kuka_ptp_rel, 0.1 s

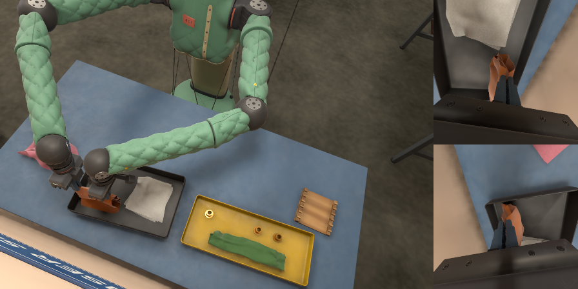R joints 107 23 -112 69 -75 69 125, 1015 -106 133, 20 9 -98, -97 -12 -21, 4. L joints 96 18 -92 67 88 -81 -35, 1004 4 134, 21 -7 -98, 97 10 20, 3. Torso joints 547. Base. Camera 1150 373 1089, -45 -8 -89, -35 93 9

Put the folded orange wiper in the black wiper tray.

R: PTP_REL {A1 0.21, A2 0.76, A3 -0.21, A4 1.73, A5 -0.61, A6 -0.78, A7 1.17}
R: GRIP(0.0)
L: PTP_REL {A1 -0.10, A2 0.65, A3 -0.02, A4 1.72, A5 -0.59, A6 0.39, A7 1.15}
L: GRIP(0.0)
